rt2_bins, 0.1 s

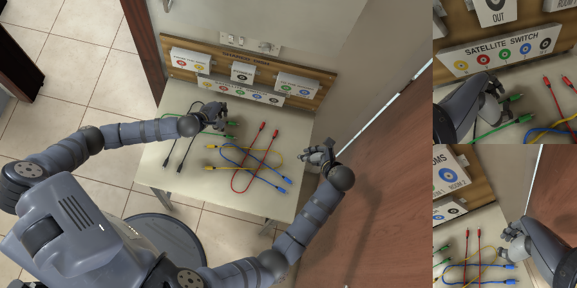R 626 -302 110, -13 69 -72, 86 -28 -43, 20, tips 15 29 124, 21 65 125, 4 65 125, -12 66 122, -28 67 109. L 613 -4 27, 17 -42 -89, -93 -37 0, 11, tips 17 -29 106, 18 -65 108, 6 -43 75, -10 -40 66, -22 -39 59. Base. Camera 150 -266 1368, 26 17 -95, 54 -84 0

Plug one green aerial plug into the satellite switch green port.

0 128 128 128 128 128 128 201 128 128 128 128 128 128 128 128 128 128 128 128 128 128 128 131 125 123 128 128 130 226 128 128 128 128 128 128 128 128 128 128 128 128 128 128 128 128 128 128
